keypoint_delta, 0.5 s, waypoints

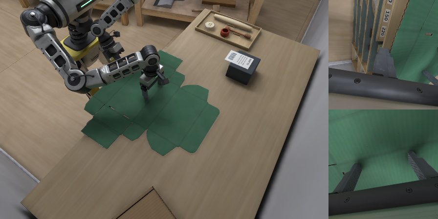R -52 781 608, 1 100 0, -57 0 -82, 96. L -208 791 764, 41 87 -27, 73 -49 -48, 0. Base. Camera 1696, 0 84 54, 100 0 0

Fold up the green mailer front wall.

R501512498501500505496500497 L552439466482512511481508511 B500500500
